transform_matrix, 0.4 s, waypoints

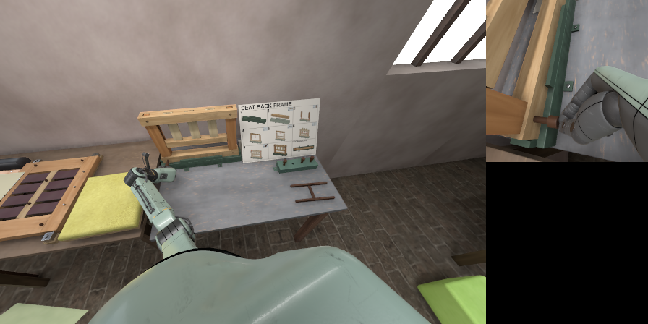R 824 -82 80, 81 -12 -57, -45 -74 -50, 0, tips 17 49 148, 23 60 150, 8 55 74, -13 52 66. Base. Head -40 50. Camera 87 -48 834, 49 -41 -76, -64 -77 0
matrix: 0.363 -0.454 0.814 0.824 -0.664 -0.739 -0.116 -0.082 0.654 -0.498 -0.569 0.080; gripper: 0.000; thumb: 0.017 0.049 0.148; index: 0.023 0.060 0.150; middle: 0.008 0.055 0.074; ring: -0.013 0.052 0.066
base: 0.000 0.000 0.000
head: -0.698 0.872

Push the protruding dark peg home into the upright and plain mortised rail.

matrix: 0.359 -0.449 0.818 0.837 -0.662 -0.740 -0.116 -0.088 0.657 -0.500 -0.564 0.082; thumb: 0.019 0.047 0.146; index: 0.025 0.062 0.150; middle: 0.008 0.054 0.074; ring: -0.014 0.052 0.066
head: -0.696 0.872
